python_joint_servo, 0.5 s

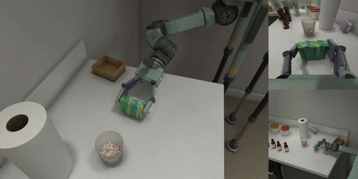R joints -19 74 -70 99 -147 54 42, 500 694 60, 21 92 -33, 97 -23 0, 82. Torso joints 593. Camera 367 1075 548, 22 -66 -72, -95 -30 -2
arm.servo_j([-0.326, 1.294, -1.220, 1.735, -2.559, 0.939, 0.737])
arm.gripper.move(0.082)
torso.move(0.593)

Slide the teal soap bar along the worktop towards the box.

arm.servo_j([-0.310, 1.253, -1.234, 1.823, -2.624, 0.994, 0.784])
arm.gripper.move(0.074)
